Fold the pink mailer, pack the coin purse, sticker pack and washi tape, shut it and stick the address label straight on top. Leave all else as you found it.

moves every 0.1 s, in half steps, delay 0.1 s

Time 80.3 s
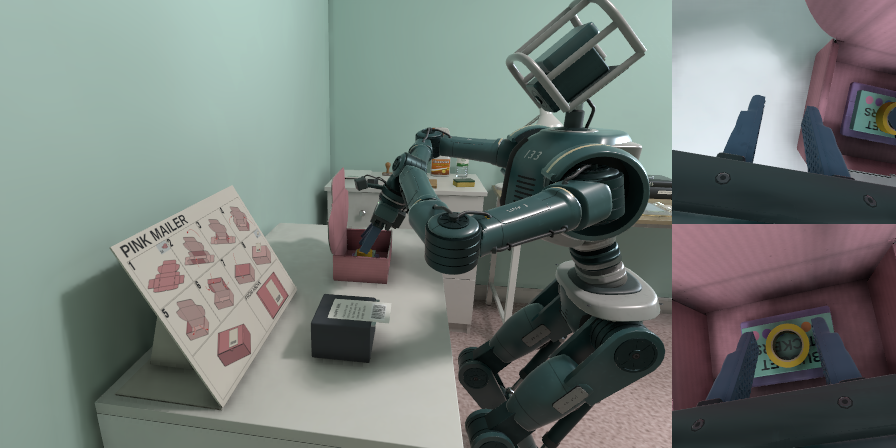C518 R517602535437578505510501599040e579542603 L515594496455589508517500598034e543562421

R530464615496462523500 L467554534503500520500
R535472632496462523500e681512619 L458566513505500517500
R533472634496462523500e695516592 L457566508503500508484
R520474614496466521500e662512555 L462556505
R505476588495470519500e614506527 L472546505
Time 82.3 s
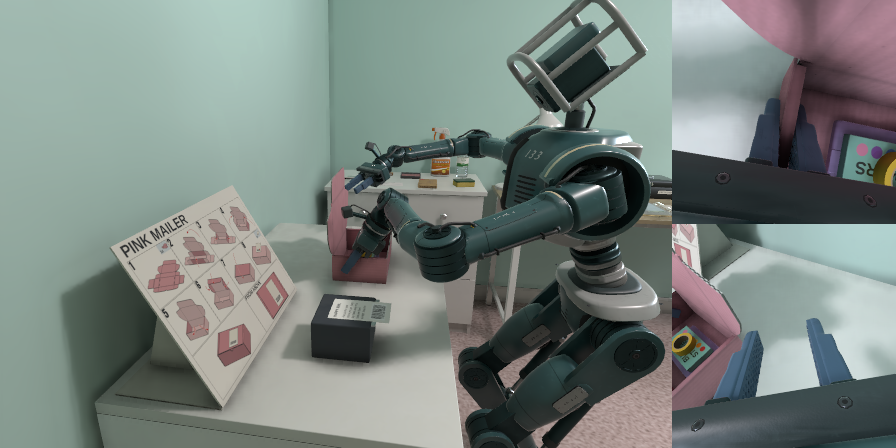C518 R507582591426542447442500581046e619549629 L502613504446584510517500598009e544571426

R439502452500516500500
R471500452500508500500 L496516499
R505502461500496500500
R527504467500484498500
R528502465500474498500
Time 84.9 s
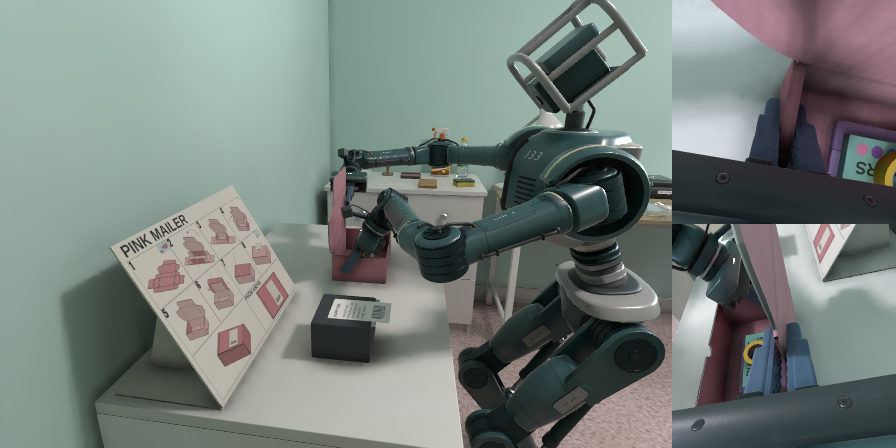C518 R504582550485542411401499516007e586555611 L502613504446584510517500599009e544571426

hold
hold
hold
hold
hold
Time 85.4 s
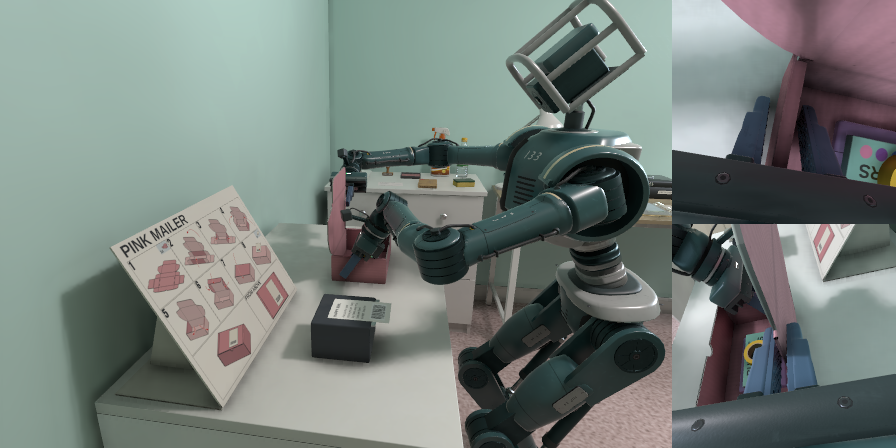C518 R504582550485542411401499516007e586555611 L502615504446584510517500599026e544572426

L511484496500500498500
L533454492499498494500
L544422486501502496500
L541406477504514501500
L520404454513530514514
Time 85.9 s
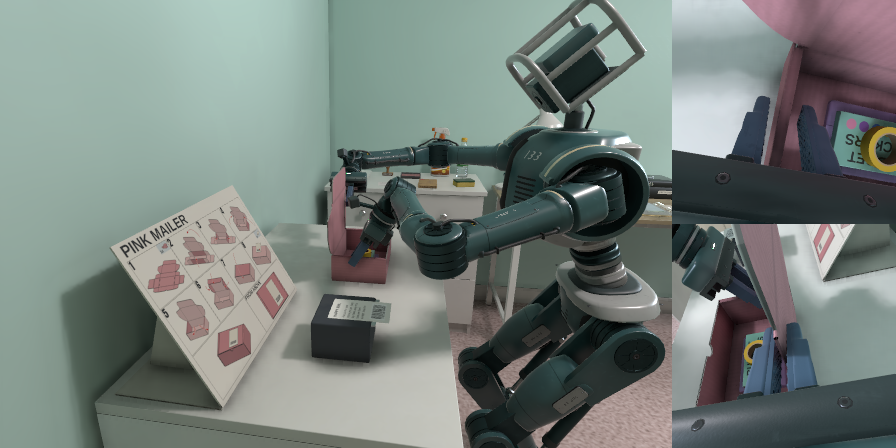C518 R504582550485542410401500516007e586555611 L509602502448585513521498598026e544567421

L500412427522548531500
L471426414527560540520e592480326
L436442414526564542500e607480343
R500500500 L417456429525556540500e591478391
L421472455520542533500e553486444
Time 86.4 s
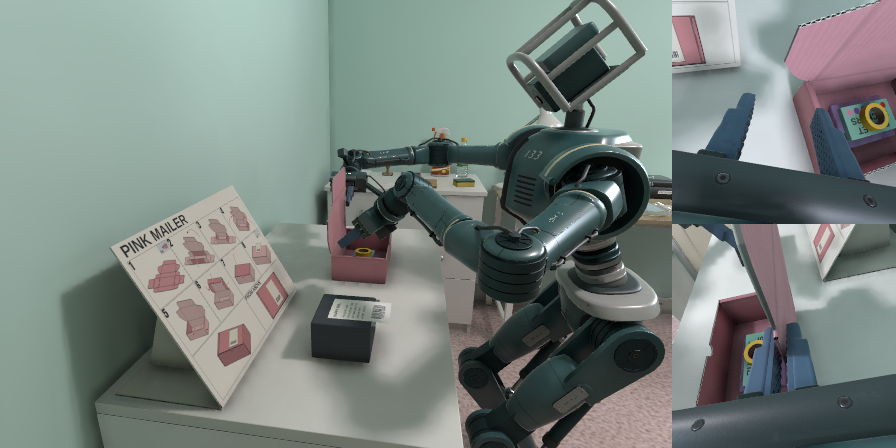C518 R504582550485542411401499516007e586555611 L500584482442559555565494575050e564561385

L433484477517532526500e521494480
L437490487514530522500e502496498
L436492503511518518516e484506515
L438492541506498511500e457510544
L461498566501488504500e450512553
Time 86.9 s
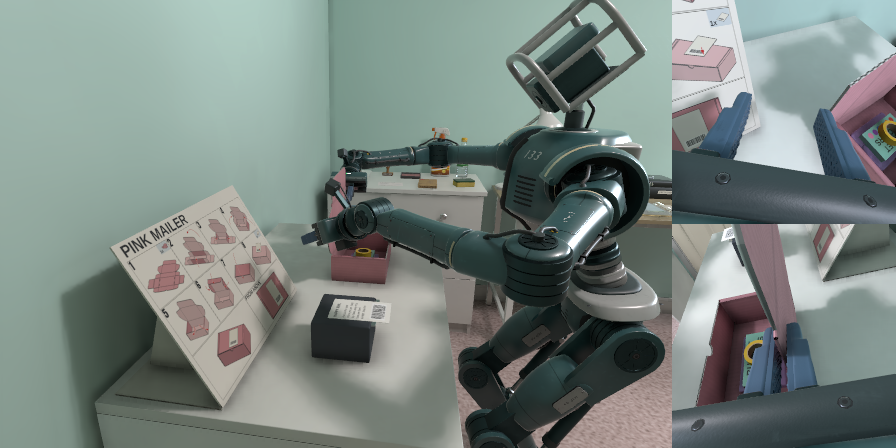C518 R504582550485542411401499516007e586555611 L483581482444542571578499562065e563561387

L497500555500494502500e471508533
L526500534500506500500e493500507
L541500523500520500500
L544500531500532500500
L537500540500540500500
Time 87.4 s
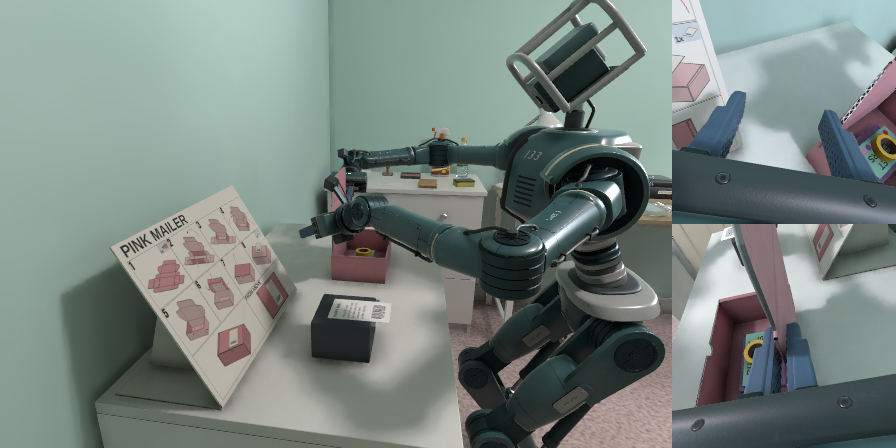C518 R504582551485542411401499516007e587555611 L487581491450542576584500555065e560561390

L530500544500546500500e483530529
L527500550500556500500
L529502564500566500500
L527500572502568500500
L519500572502562500492
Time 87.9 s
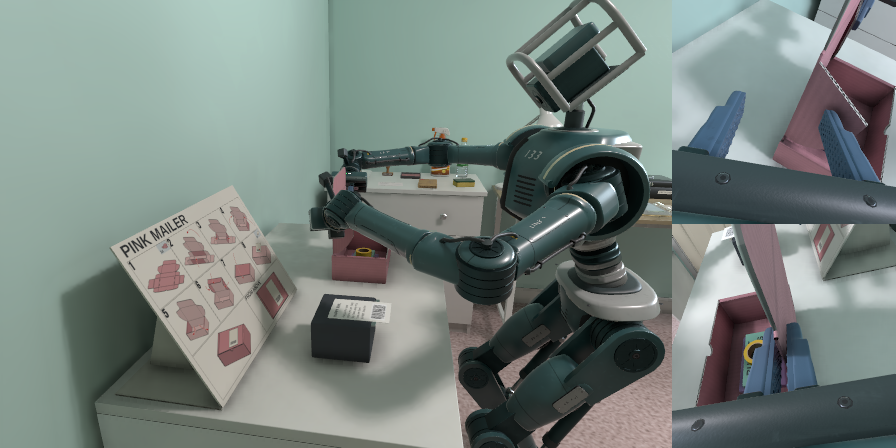C518 R504582550485542411401499516007e586555611 L493581504493543590600500508066e551569404

L513500563502546500500
L507498552500526500476
L505498538500512500500
L507500527500504500477
L507500519
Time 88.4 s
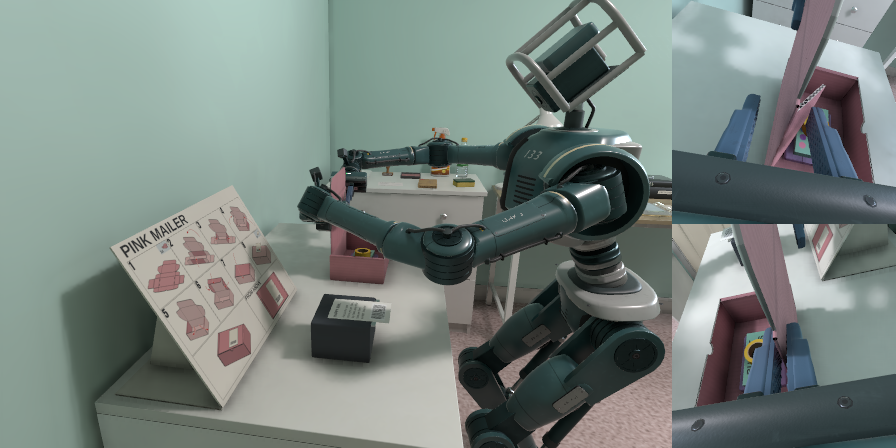C518 R504582550485542411401499517007e586555611 L495581516514542590599500484034e545569420

L506500511500498500477
L505500505
L506500501500500500482
L508500499
L506500499
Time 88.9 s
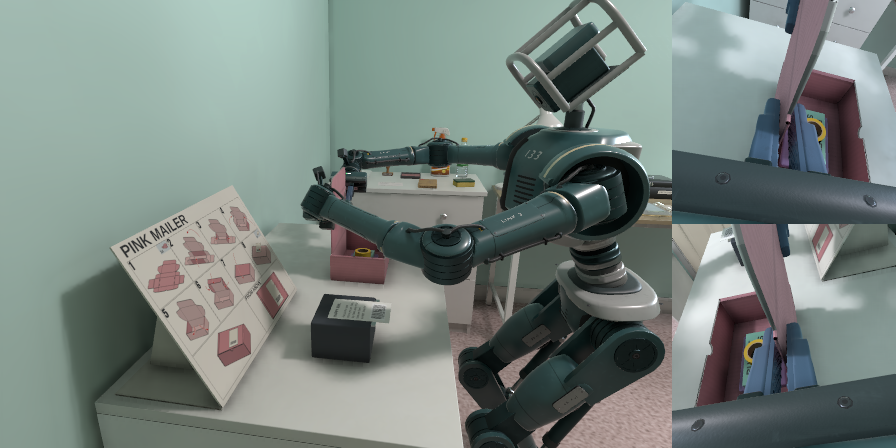C518 R504582550485542411401499516007e586555611 L497581517516542589599500483008e545569420

hold
L500500502
hold
hold
R500500498500502500515
hold
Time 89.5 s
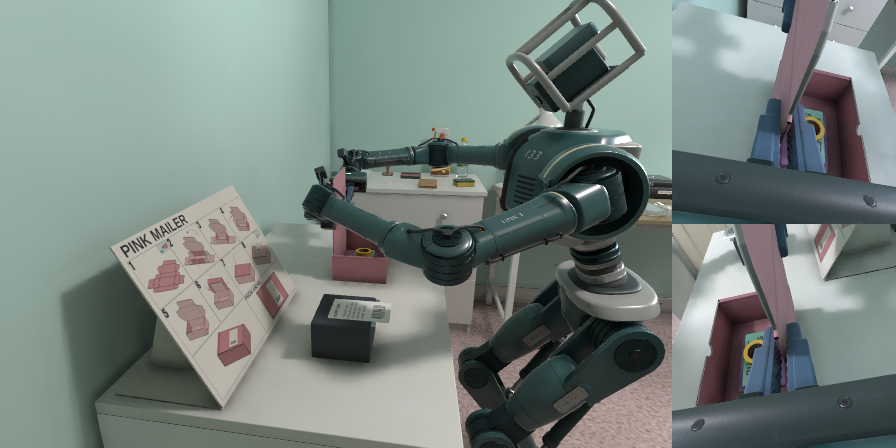C518 R504582550485542410401499516011e586555611 L498581517515542589599500483008e545569419

hold
L500500500
R499498508
R505488538
R510474567502500500500
